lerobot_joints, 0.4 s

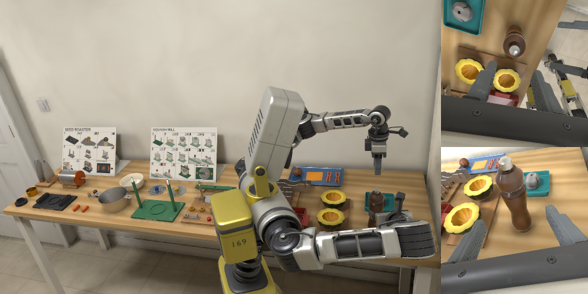R joints 107 29 -132 101 -129 -14 -137, 484 31 171, 23 87 -42, 97 -26 0, 85. L joints 105 25 -86 73 -79 105 -157, 511 131 301, -1 0 -100, -46 -89 0, 50. Torso joints 405. Base. Camera -162 -960 1080, 9 89 -45, 97 -18 -16
{"right_j1.pos": 106.7, "right_j2.pos": 29.0, "right_j3.pos": -132.1, "right_j4.pos": 100.7, "right_j5.pos": -129.0, "right_j6.pos": -14.4, "right_j7.pos": -136.6, "right_grip.pos": 77, "left_j1.pos": 105.4, "left_j2.pos": 25.1, "left_j3.pos": -85.7, "left_j4.pos": 72.8, "left_j5.pos": -79.3, "left_j6.pos": 104.6, "left_j7.pos": -157.5, "left_grip.pos": 45, "t1.pos": 405.3, "forward.pos": 0.0, "left.pos": 0.0, "turn_left.pos": 0.0}

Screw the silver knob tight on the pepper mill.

{"done": true}
